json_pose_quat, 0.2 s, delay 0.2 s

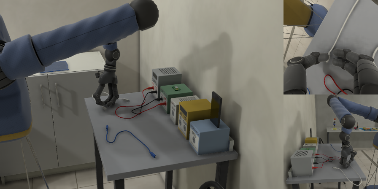R 529 88 15, -25 -17 -95, 82 48 -30, 9, tips 0 -16 158, 15 15 160, -15 15 160. Camera 182 -1455 778, 31 86 -41, 94 -34 0
{"arm": {"position": [0.529, 0.088, 0.015], "rotation": [0.065, -0.489, -0.859, 0.137], "gripper": 0.009, "thumb": [0.000, -0.016, 0.158], "index": [0.015, 0.015, 0.160], "middle": [-0.015, 0.015, 0.160]}}

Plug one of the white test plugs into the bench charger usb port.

{"arm": {"position": [0.529, 0.088, 0.010], "rotation": [0.064, -0.490, -0.859, 0.136], "index": [0.015, 0.016, 0.160], "middle": [-0.015, 0.016, 0.160]}}
